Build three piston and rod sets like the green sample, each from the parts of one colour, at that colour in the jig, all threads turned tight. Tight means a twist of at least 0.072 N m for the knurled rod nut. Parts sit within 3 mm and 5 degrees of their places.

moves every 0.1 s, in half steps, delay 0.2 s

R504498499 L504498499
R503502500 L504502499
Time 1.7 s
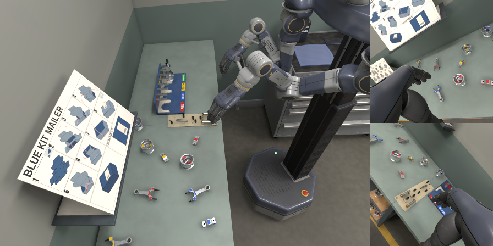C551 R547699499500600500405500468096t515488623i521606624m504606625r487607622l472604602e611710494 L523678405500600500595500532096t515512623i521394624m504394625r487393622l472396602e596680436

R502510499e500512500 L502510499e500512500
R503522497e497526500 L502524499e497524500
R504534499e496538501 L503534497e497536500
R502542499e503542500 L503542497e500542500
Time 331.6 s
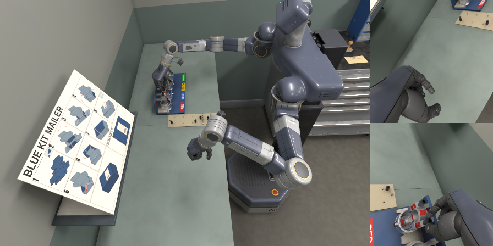C551 R447731509500600500429500430001t512535625i517558626m507545572r491541565l479540557e531699562 L500710375524597489587474457012t515473624i515435625m507457574r490460566l478461560e573687339

Rt502495500i500505500
Rt501495500
Rt496497500i503503500
Rt491501500i508499500
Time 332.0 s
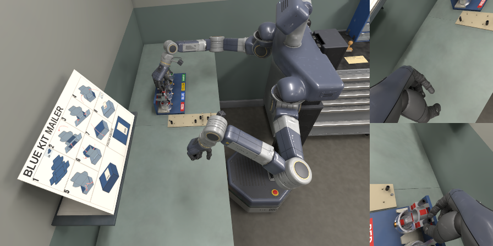C551 R447731510500600500428500430005t515533625i516560626m507545572r491541565l479540557e531699562 L500710375524597489587474457012t515473624i515435625m507457574r490460566l478461560e573687339

Rt488505500i511495500
Rt491507499i509494499
Rt497507500i503493499
Rt503508499i497492498
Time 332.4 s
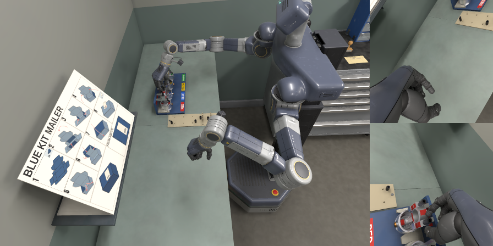C551 R447731509500600500429500430006t508532625i523561626m507545572r491541565l479540557e531699562 L500710375524597489587474457012t515473624i515435625m507457574r490460566l478461560e573687339

Rt507509499i495491498
Rt508505500i496494499
Rt507504500i497495499
Rt507504499i497496498
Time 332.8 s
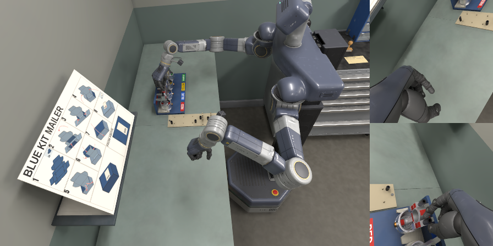C551 R447731509500600500429500430000t505539624i525554625m507545572r491541565l479540557e531699562 L500710375524597489587474457012t515473624i515435625m507457574r490460566l478461560e573687339

Rt508505498i497495497
Rt508505498i496495497
Rt508506498i496495498
Rt508507498i496494498
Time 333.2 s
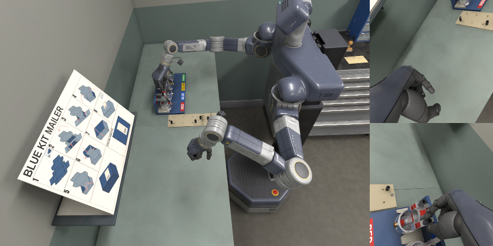C551 R447731509500600500429500430000t508538624i522556626m507545572r491541565l479540557e531699562 L500710375524597489587474457012t515473624i515435625m507457574r490460566l478461560e573687339

Rt508508497
hold
R503500500t504499500i499501500
Rt502496500i498504500
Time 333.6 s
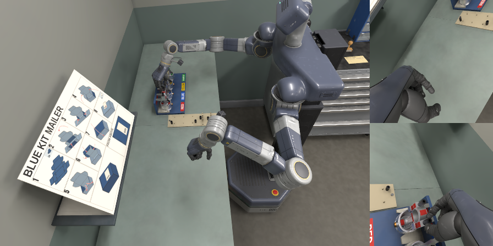C551 R447731509500600500429500430001t512535625i517558626m507545572r491541565l479540557e531699562 L500710375524597489587474457012t515473624i515435625m507457574r490460566l478461560e573687339

Rt502495500i499505500
Rt498497500i501503500
Rt493499500i507501500
Rt488503500i510497500
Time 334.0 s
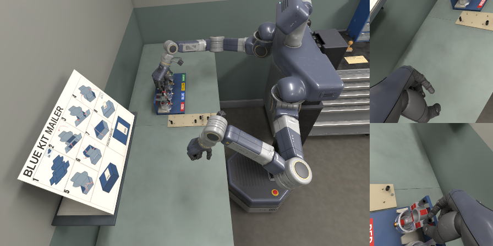C551 R447731509500600500429500430006t516532624i515561626m507545572r491541565l479540557e531699562 L500710375524597489587474457012t515473624i515435625m507457574r490460566l478461560e573687339

Rt489506500i510495500
Rt494507499i505494499
Rt502508499i500492498
Rt507509499i496491498
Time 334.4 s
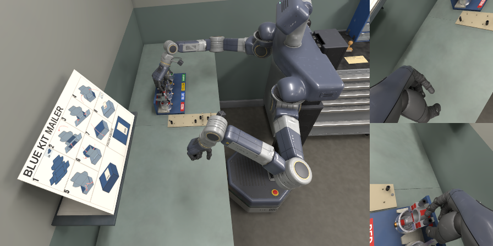C551 R447731509500600500429500430005t505533625i525560626m507545572r491541565l479540557e531699562 L500710375524597489587474457012t515473624i515435625m507457574r490460566l478461560e573687339

Rt507508499i495491498
Rt507505500i496495499
Rt507504499i497496498
Rt508504499i497496498
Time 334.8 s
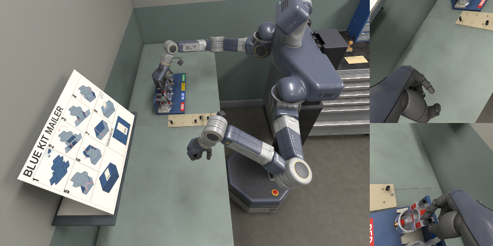C551 R447731509500600500428500430000t506539624i525554625m507545572r491541565l479540557e531699562 L500710375524597489587474457012t515473624i515435625m507457574r490460566l478461560e573687339

Rt508505498
Rt508506498i496495498
Rt509506498
Ri496494498
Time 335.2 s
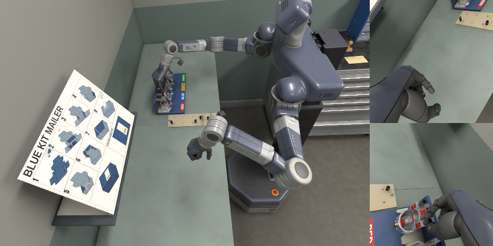C551 R447731509500600500429500430000t508537624i522556626m507545572r491541565l479540557e531699562 L500710375524597489587474457012t515473624i515435625m507457574r490460566l478461560e573687339

Rt508508497
hold
Rt503498500i499503500
Rt501495500i499505500
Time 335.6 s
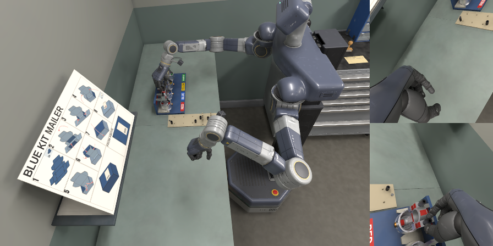C551 R447731509500600500429500430002t514535625i516558626m507545572r491541565l479540557e531699562 L500710375524597489587474457012t515473624i515435625m507457574r490460566l478461560e573687339

Rt499495500i500505500
Rt495498500i505502500
Rt490502500i509498500
Rt488505500i511495500
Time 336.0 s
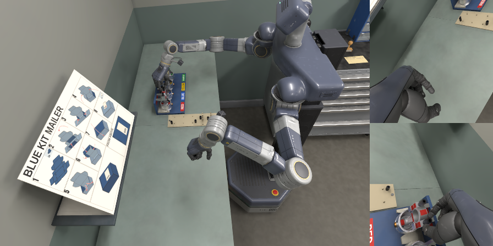C551 R447731509500600500429500430007t516531624i515562626m507545572r491541565l479540557e531699562 L500710375524597489587474457012t515473624i515435625m507457574r490460566l478461560e573687339

Rt492507499i507494499
Rt499507500i502493499
Rt505509499i497492498
Rt507509499i495491498
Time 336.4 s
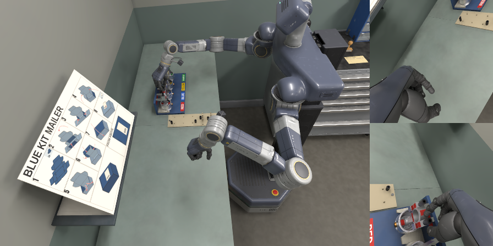C551 R447731509500600500429500430002t504534624i527559626m507545572r491541565l479540557e531699562 L500710375524597489587474457012t515473624i515435625m507457574r490460566l478461560e573687339

Rt507505500i496495499
Rt507504499
Ri497496498
Rt508505498i497495497
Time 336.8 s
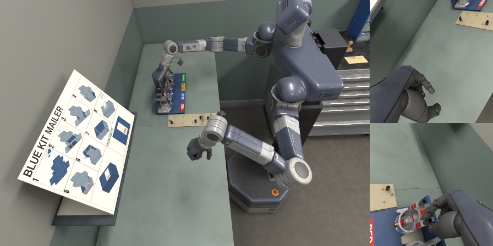C551 R447731509500600500429500430000t506539624i524554626m507545572r491541565l479540557e531699562 L500710375524597489587474457012t515473624i515435625m507457574r490460566l478461560e573687339

Rt508505498i496495497
Rt509506498i496495498
Rt509507498i496494498
Rt509508498
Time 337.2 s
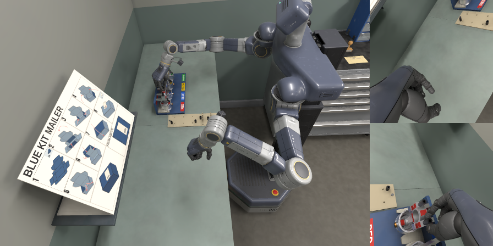C551 R447731509500600500429500430000t508537624i521556626m507545572r491541565l479540557e531699562 L500710375524597489587474457012t515473624i515435625m507457574r490460566l478461560e573687339

hold
Rt503499500i499501500
Rt502496500i499504500
Rt501495499i499505499
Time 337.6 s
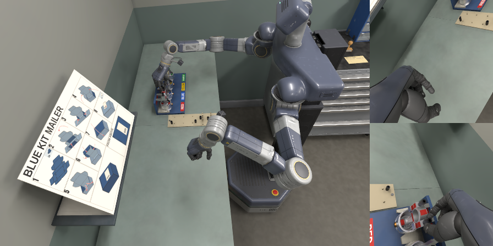C551 R447731509500600500429500430002t515535625i516558626m507545572r491541565l479540557e531699562 L500710375524597489587474457012t515473624i515435625m507457574r490460566l478461560e573687339

Rt497497499i503503499
Rt491500500i507500500
Rt488504500i511497500
Rt489506500i509495500
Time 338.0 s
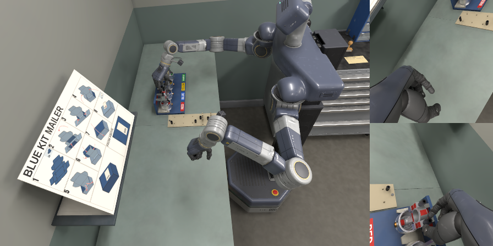C551 R447731509500600500429500430008t516531624i516562625m507545572r491541565l479540557e531699562 L500710375524597489587474457012t515473624i515435625m507457574r490460566l478461560e573687339

Rt496507500i504494500
Rt503508499i499492499
Rt507509499i495490498
Rt508506499i496493498
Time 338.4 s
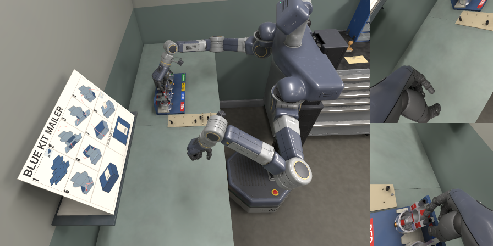C551 R447731509500600500429500430001t503536624i527558625m507545572r491541565l479540557e531699562 L500710375524597489587474457012t515473624i515435625m507457574r490460566l478461560e573687339

hold
Rt507504499i497496498
Rt508504499
Ri496495498
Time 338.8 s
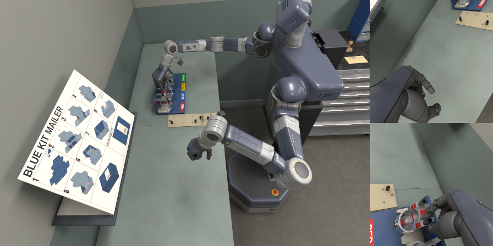C551 R447731509500600500429500430000t506539624i524554626m507545572r491541565l479540557e531699562 L500710375524597489587474457012t515473624i515435625m507457574r490460566l478461560e573687339

Rt509506498i496495498
Rt509506498i496494498
Rt509507497i497493497
hold
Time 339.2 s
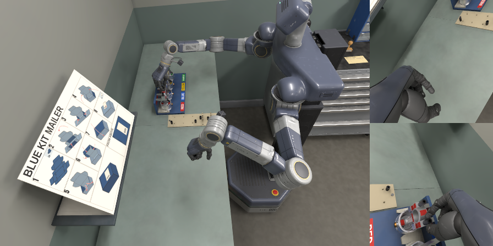C551 R447731509500600500429500430000t509536624i520557626m507545572r491541565l479540557e531699562 L500710375524597489587474457012t515473624i515435625m507457574r490460566l478461560e573687339

Rt504500500i499501500
Rt503497500i499504500
Rt503496500i499505500
Rt499497500i500504500
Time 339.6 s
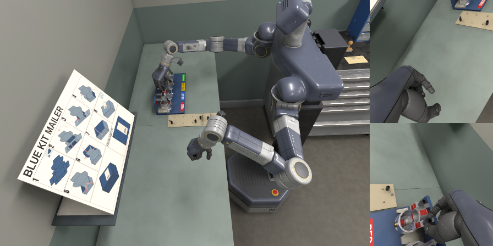C551 R447731509500600500429500430002t514535624i516558626m507545572r491541565l479540557e531699562 L500710375524597489587474457012t515473624i515435625m507457574r490460566l478461560e573687339

Rt493499500i505501500
Rt489502500i510498500
Rt489505500i511495500
Rt494507500i507494500
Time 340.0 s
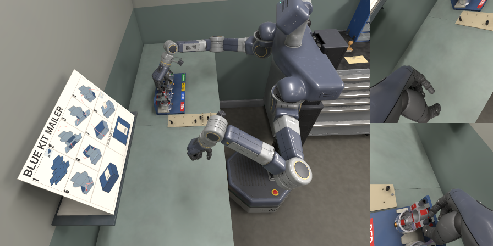C551 R447731509500600500429500430008t515531624i516563626m507545572r491541565l479540557e531699562 L500710375523597489587474457012t515473624i515435625m507457574r490460566l478461560e573687339

Rt500508499i501493499
Rt505509499i496491498
Rt507508499i495491498
Rt507504500i496495499
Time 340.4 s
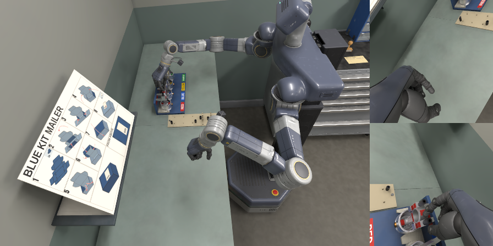C551 R447731509500600500429500430000t504537624i527556626m507545572r491541565l479540557e531699562 L500710375524597489587474457012t515473624i515435625m507457574r490460566l478461560e573687339

hold
Rt508504499i497496498
Ri496496497
Rt509505498
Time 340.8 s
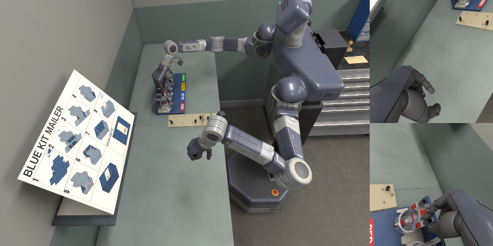C551 R447731509500600500429500430000t506539624i523554626m507545572r491541565l479540557e531699562 L500710375524597489587474457012t515473624i515435625m507457574r490460566l478461560e573687339

Rt509506498i496495498
Rt510506498i497494498
Rt510507498
Ri499493498
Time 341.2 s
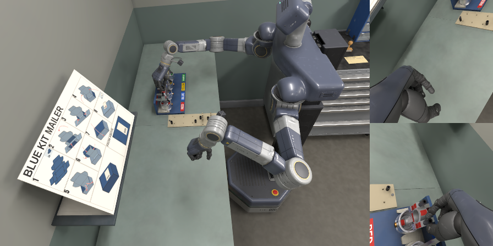C551 R447731509500600500429501430000t508537624i520557625m507545572r491541565l479540557e531699562 L500710375524597489587474457012t515473624i515435625m507457574r490460566l478461560e573687339

Rt506498500i498503500
Rt505495500i498506500
Rt504495500
Rt497497500i503503500
